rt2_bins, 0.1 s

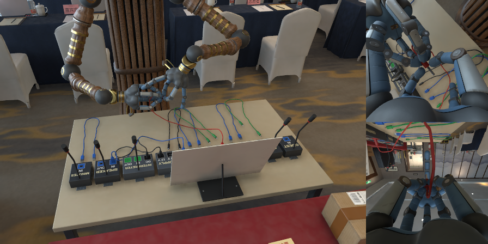R 519 65 196, 0 99 -12, -71 8 70, 8, tips 0 -14 178, 15 0 178, 2 14 177, -13 -1 176. L 518 89 188, 1 -57 -82, -100 -1 0, 19, tips 0 20 161, 122 0 174, 1 -19 161, -123 0 174. Base. Camera 1773 -47 965, -79 15 -60, 19 98 0

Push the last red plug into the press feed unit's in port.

0 128 128 128 126 138 121 255 128 125 130 132 128 132 128 132 132 124 128 132 123 133 132 128 128 128 221 128 128 128 132 128 125 128 128 128 124 128 125 128 128 128
